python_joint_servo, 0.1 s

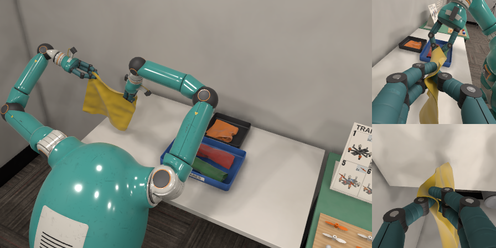R joints 154 41 -80 95 110 -73 -86, 455 127 241, 26 34 -90, -97 11 -24, 0, tips 0 -5 145, 12 0 145, -12 2 148. L joints 44 87 30 94 -32 87 -130, 438 305 306, 13 -94 -32, -98 -17 8, 0, tips 0 2 145, 12 -4 147, -12 -3 147. Torso joints 320. Base. Camera -632 -590 1163, 71 29 -64, 42 -91 5
right.servo_j([2.688, 0.715, -1.399, 1.657, 1.912, -1.280, -1.499])
right.gripper.move(0.000)
right.move_thumb(0.000, -0.005, 0.145)
right.move_index(0.012, 0.000, 0.145)
right.move_middle(-0.012, 0.002, 0.148)
left.servo_j([0.759, 1.514, 0.519, 1.647, -0.560, 1.511, -2.269])
left.gripper.move(0.000)
left.move_thumb(0.000, 0.002, 0.145)
left.move_index(0.012, -0.004, 0.147)
left.move_middle(-0.012, -0.003, 0.147)
torso.move(0.320)
base.move(0.000, 0.000, 0.000)

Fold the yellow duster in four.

right.servo_j([2.696, 0.632, -1.341, 1.579, 1.898, -1.411, -1.496])
right.move_thumb(0.000, 0.021, 0.129)
right.move_index(0.012, -0.018, 0.136)
right.move_middle(-0.012, -0.019, 0.136)
left.servo_j([0.733, 1.441, 0.567, 1.625, -0.544, 1.566, -2.314])
left.move_thumb(0.000, -0.024, 0.128)
left.move_index(0.012, 0.020, 0.134)
left.move_middle(-0.012, 0.018, 0.135)
torso.move(0.319)
